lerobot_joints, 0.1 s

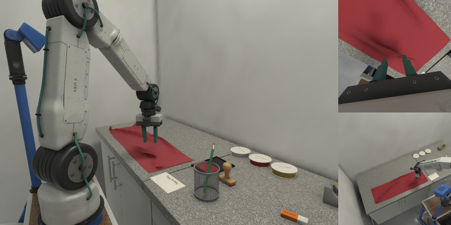R joints -30 4 129 0 46 -17, 595 183 86, 1 1 -100, 73 -69 0, 40. Camera 222 -655 402, 49 85 -20, 86 -50 -3
{"j1.pos": -30.4, "j2.pos": 4.4, "j3.pos": 129.0, "j4.pos": 0.5, "j5.pos": 45.7, "j6.pos": -16.6, "grip.pos": 36}

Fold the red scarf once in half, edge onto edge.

{"j1.pos": -24.0, "j2.pos": 2.5, "j3.pos": 132.1, "j4.pos": -0.1, "j5.pos": 44.9, "j6.pos": -23.4, "grip.pos": 36}
